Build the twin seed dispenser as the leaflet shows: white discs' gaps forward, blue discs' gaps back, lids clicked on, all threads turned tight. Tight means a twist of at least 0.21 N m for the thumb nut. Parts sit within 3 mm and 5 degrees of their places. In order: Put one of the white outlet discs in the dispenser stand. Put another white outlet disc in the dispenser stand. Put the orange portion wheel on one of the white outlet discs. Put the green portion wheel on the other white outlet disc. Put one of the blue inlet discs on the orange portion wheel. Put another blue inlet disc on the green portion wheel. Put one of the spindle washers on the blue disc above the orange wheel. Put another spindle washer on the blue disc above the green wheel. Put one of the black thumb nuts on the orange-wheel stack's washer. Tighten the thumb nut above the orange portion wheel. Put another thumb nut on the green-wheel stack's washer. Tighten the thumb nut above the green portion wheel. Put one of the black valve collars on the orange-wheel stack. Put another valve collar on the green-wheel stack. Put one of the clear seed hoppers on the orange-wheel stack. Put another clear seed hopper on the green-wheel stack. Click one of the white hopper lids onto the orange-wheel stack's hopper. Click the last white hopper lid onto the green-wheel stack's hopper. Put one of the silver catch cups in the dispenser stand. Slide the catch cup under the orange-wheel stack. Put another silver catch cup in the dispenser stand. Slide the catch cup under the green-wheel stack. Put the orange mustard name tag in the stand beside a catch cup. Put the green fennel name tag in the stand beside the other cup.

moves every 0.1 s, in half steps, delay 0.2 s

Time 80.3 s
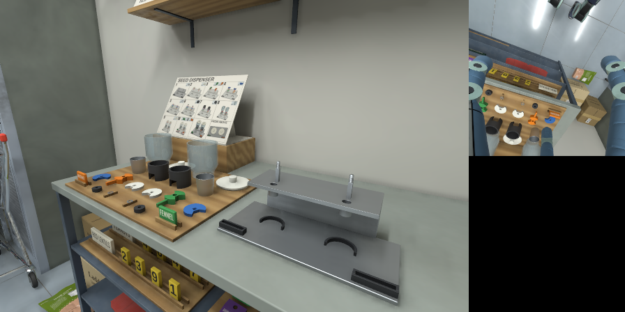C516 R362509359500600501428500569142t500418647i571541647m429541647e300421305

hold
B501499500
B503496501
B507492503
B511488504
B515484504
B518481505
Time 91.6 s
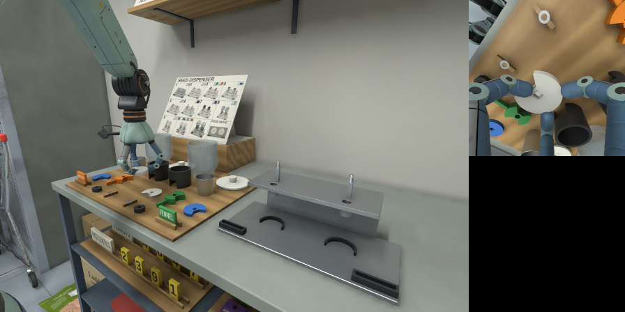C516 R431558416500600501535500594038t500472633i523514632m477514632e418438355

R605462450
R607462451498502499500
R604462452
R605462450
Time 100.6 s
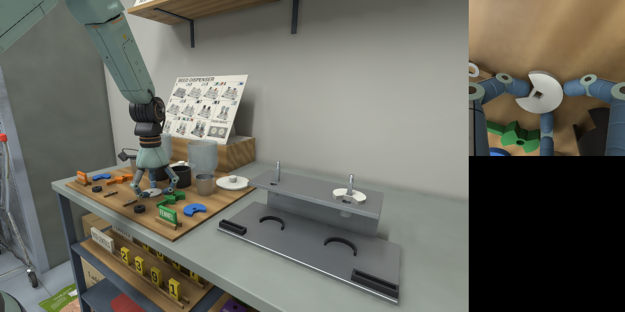C516 R438577417500600500557500582046t500468632i527515632m473515632e425447364

Rt500506500i499499500m501499500
Rt500503499i497498499m503498499
Rt500505498i494496497m507496497
Rt500506496i490494494m510494494
Ri491495495
R503496500m508495495
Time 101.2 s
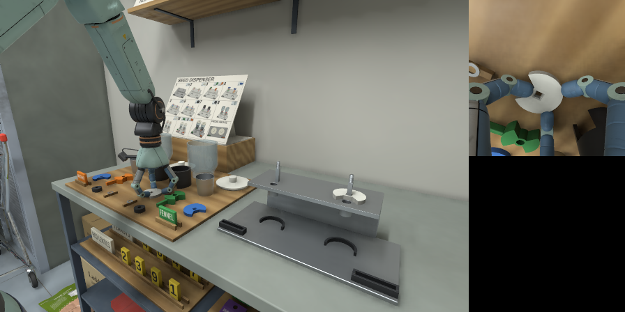C516 R438577417500600500557500582038t500473633i524514632m477514633e425447364

R512474494
R527450488
R559440473
R589442461
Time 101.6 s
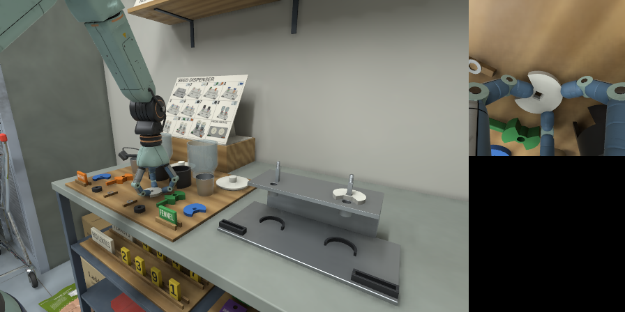C516 R439575416500600500557500582037t500473632i523514632m477514632e425446363

R607444454
R608448453
R608450453
R607452454
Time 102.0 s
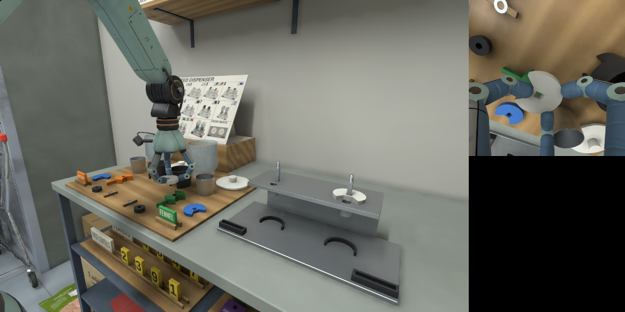C516 R456562409500600500557500582037t500473632i523514632m477514632e430440352

R610450454
R608450453500500497500
R609450451
R607452454
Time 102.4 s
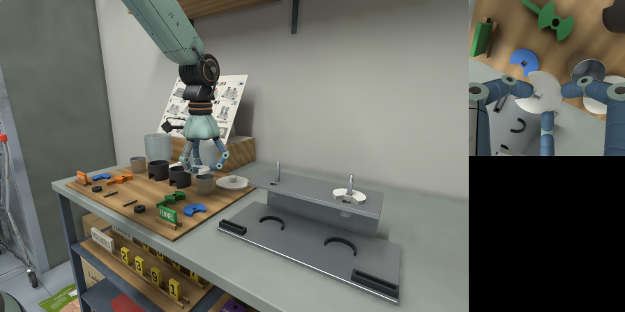C516 R479551399500600500557500582037t500473632i523514632m477514632e436437345

R610452454
R607454454
R604458455
R592468460
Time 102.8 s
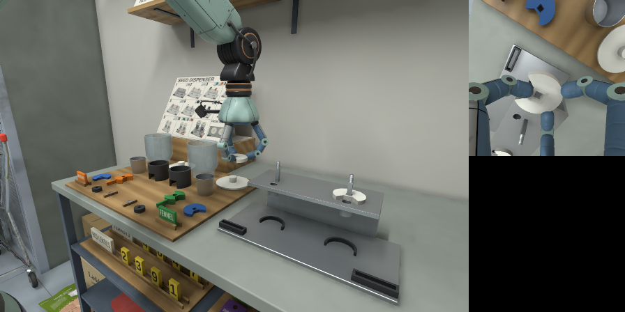C516 R503540389500600501557499582037t500473632i523514632m477514632e443438340

R561490474
R531510486
R511514496
R504510498
